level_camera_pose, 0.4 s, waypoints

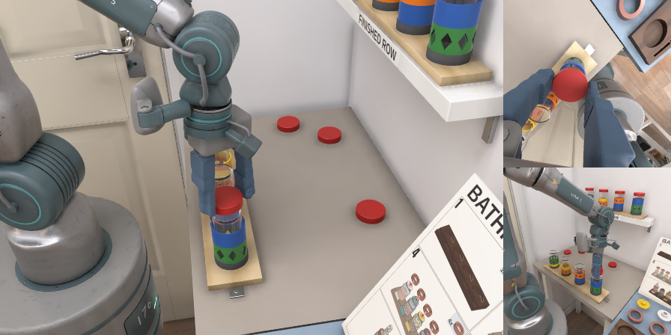R -89 490 574, -8 99 -6, -81 -10 -58, 54. Camera 639, -3 59 80, 100 5 0
R478623394492599494419490442054

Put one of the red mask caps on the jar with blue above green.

R478624394492599494419490442042
